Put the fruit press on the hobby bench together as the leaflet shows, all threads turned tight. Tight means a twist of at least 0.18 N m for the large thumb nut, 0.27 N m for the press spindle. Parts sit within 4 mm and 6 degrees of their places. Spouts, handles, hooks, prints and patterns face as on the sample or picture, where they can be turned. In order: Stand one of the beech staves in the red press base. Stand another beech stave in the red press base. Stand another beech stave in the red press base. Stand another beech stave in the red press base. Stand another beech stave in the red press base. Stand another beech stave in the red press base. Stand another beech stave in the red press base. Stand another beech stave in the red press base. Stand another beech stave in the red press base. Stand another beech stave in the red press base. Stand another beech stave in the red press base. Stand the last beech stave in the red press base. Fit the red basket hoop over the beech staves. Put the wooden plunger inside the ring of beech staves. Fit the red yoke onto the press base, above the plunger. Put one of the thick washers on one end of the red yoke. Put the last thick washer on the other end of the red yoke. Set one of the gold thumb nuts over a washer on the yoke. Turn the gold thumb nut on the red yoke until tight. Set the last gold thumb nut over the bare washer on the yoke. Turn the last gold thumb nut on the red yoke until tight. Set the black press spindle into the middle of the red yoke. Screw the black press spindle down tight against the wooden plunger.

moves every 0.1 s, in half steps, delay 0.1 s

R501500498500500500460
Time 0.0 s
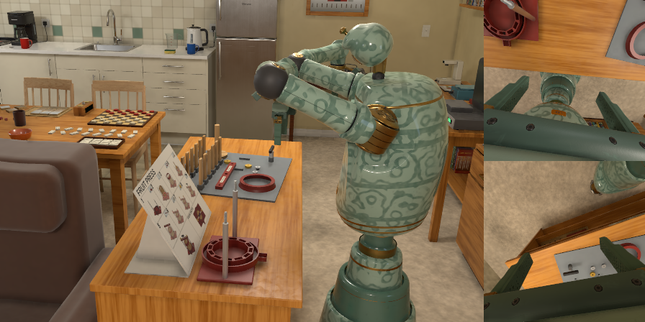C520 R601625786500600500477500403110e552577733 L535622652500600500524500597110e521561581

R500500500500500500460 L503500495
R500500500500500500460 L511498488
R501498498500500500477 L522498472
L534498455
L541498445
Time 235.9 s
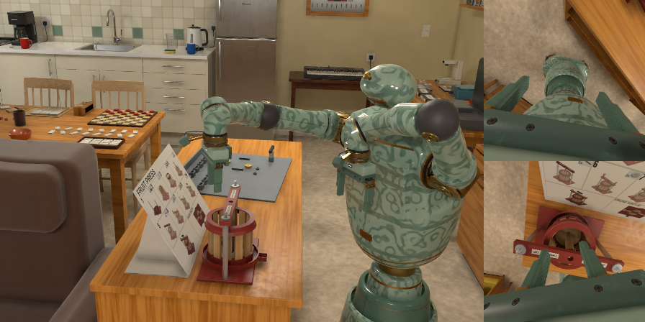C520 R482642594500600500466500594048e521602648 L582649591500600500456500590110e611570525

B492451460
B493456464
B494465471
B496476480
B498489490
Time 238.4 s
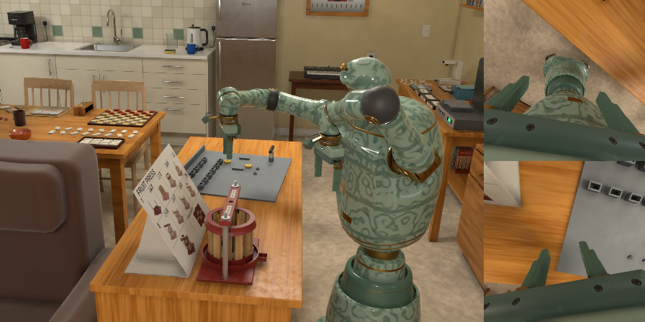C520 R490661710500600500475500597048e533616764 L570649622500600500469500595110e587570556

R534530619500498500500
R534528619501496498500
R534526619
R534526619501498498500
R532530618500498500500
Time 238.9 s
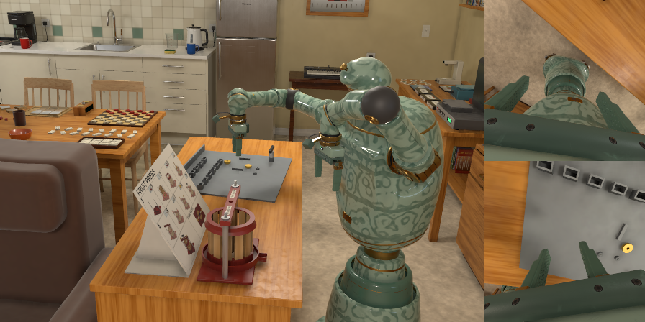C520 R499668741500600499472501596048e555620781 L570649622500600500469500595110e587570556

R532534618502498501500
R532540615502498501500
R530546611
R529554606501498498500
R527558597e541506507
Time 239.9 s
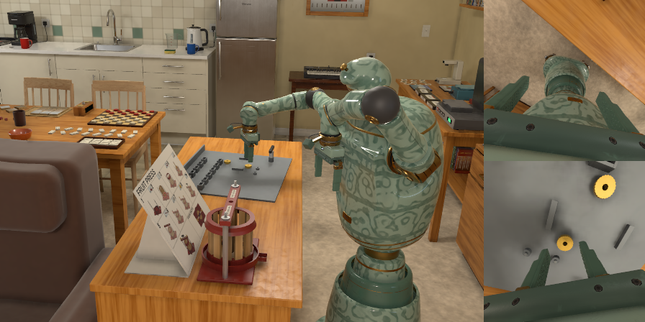C520 R512692786500600500470500595048e581621790 L570649622500600500469500595110e587570556

R500504500
hold
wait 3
R501498498
R500498497
hold
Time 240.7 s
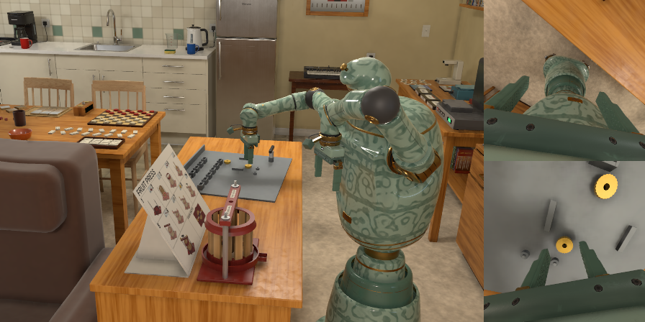C520 R511693786500600500470500595048e581621790 L570649622500600500469500595110e587570556

hold
hold
R502506501
R502514501
R502524501
R502530501
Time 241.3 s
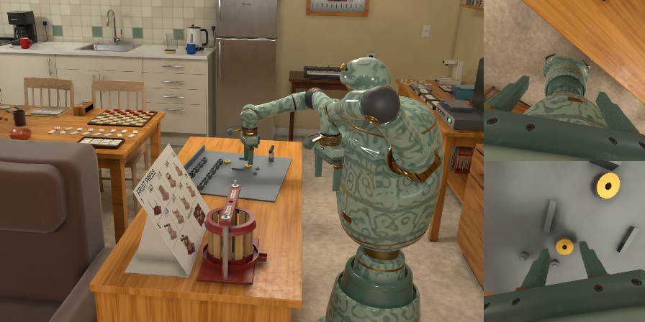C520 R511695786500600500470500595048e581621790 L570649622500600500469500595110e587570556

R502528501
R500518500
R500508500
hold
hold
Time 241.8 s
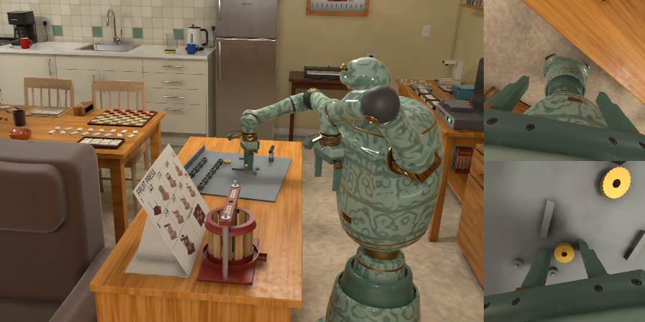C520 R511701786500600500470500595048e579622789 L570649622500600500469500595110e587570556

hold
R501500498500500500460
R501500498500500500460
R500498500500500500471
hold
R500494500
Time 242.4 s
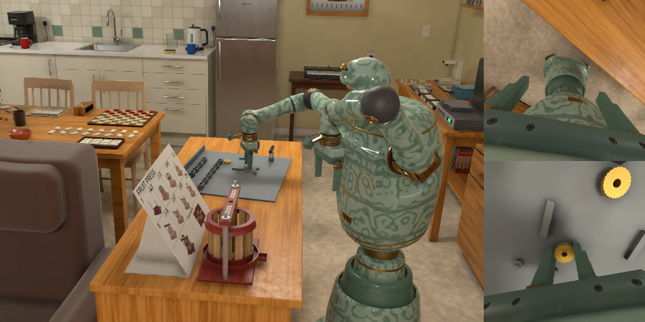C520 R511701786500600500470500595029e579622789 L570649622500600500469500595110e587570556

R503484500
R502464497500498500500
R503440492500496500500e513500502
R502422477500490500500
R501414450500480500500
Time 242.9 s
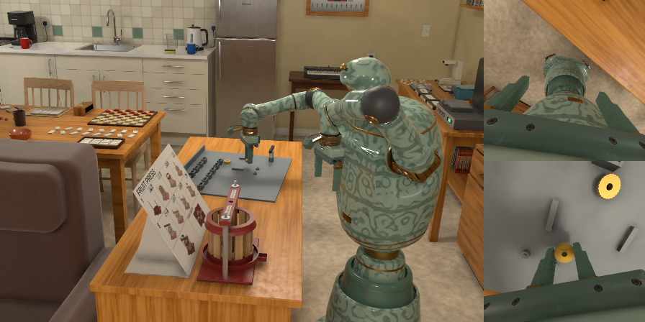C520 R512692785500600500468500595029e581621790 L570649622500600500469500595110e587570556

R502420421500466497500
R499432397500454497500
R495444384500446500500
R493452381500444500500
R492454379498444499500
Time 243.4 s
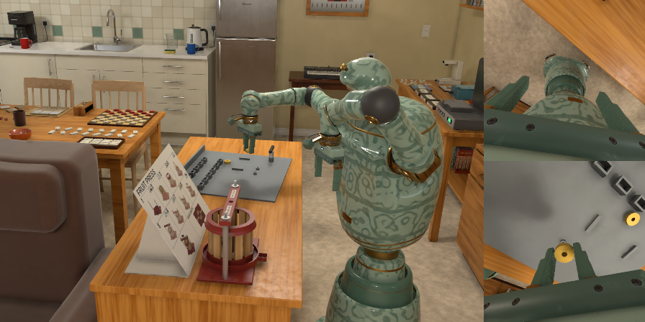C520 R511674762500600500436499577029e579618789 L570649622500600500469500595110e587570556

R487456379498444499500
R484458376500442500500
R484462376500444500500
R486462378500444500500e400502454
R486462378500444500500e399494442
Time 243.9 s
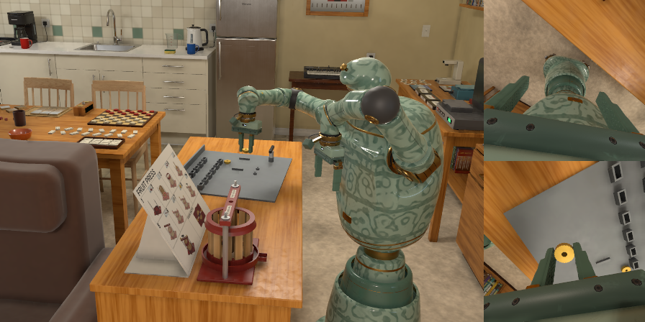C520 R507663731500600500407500536029e558620783 L570649622500600500469500595110e587570556

R486462378500444500500e402488434
R486466378498444499500
R486464380498444499500
R487460379499446502500
R489456380499446502500
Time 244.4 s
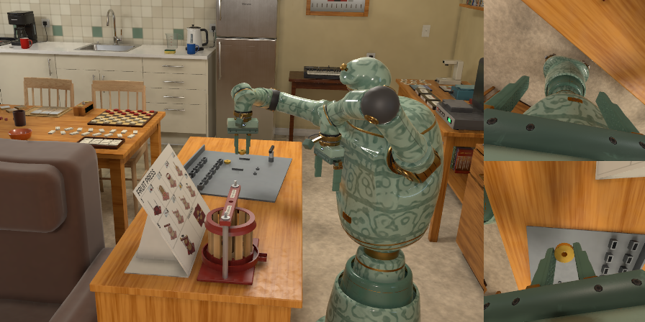C520 R503654699501600500401501486029e533617765 L570649622500600500469500595110e587569556

R488454382499444502500
R487452383500444500500
R487452383500444500500
R488456382499444502500
R486462380499446502500
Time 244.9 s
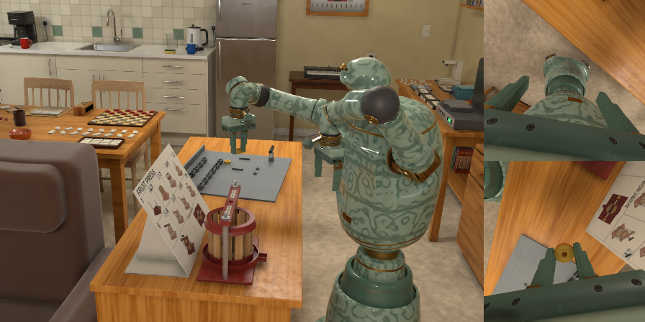C520 R499642668501600501420501440029e518606737 L570649622500600500469500595110e587569556

R484470379499446502500
R484480376499446502500
R486494378499450502500
R485506385499460502500e511498383
R489520404497474500500e510516402
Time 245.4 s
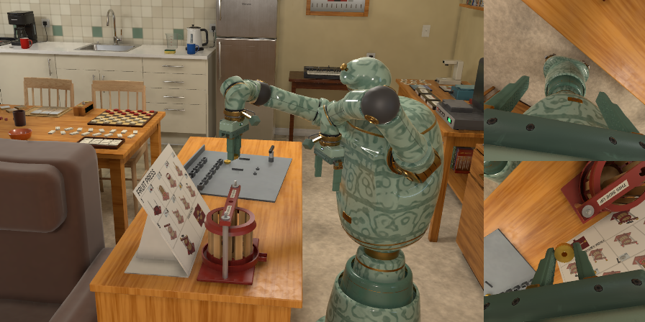C520 R496637636501600501456501410029e517597706 L570649622500600500469500595110e587569556

R489536432497486500500
R491540460497494500500
R496536485
R498524499
hold
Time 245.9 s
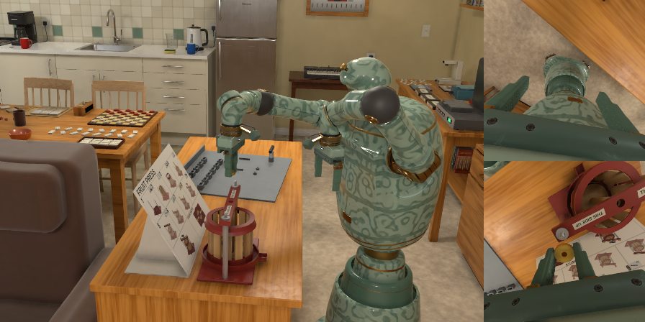C520 R494645623501600500465500406029e518602690 L570649622500600500469500595110e587569556

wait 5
R502498501
hold
hold
R504500501
R508500499
